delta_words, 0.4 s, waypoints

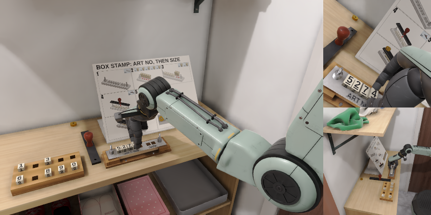R -80 456 646, -1 100 2, -40 -2 92, 8, tips 19 36 148, 21 72 150, 8 54 76, -13 52 67. Camera 508, 1 45 89, 100 -3 0

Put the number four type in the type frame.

R down 7 tipaway 0 open 3t500498500i500502500m500500500r500500500
